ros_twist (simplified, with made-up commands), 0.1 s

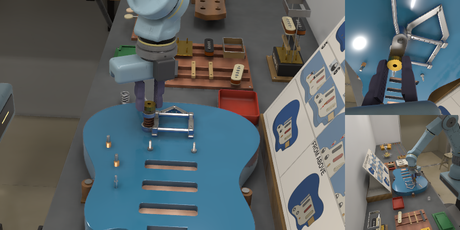R 493 14 99, 0 0 -100, 90 44 0, 22. Base. Camera 525 -871 583, 0 87 -50, 100 2 4

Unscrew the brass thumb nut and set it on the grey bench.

twist: {linear: {x: -0.017, y: 0.013, z: 0.006}, angular: {x: 0.00, y: -0.02, z: 2.16}}
gripper: {position: 0.013}
cmd_vel: {linear: {x: 0.000, y: 0.000}, angular: {z: 0.00}}
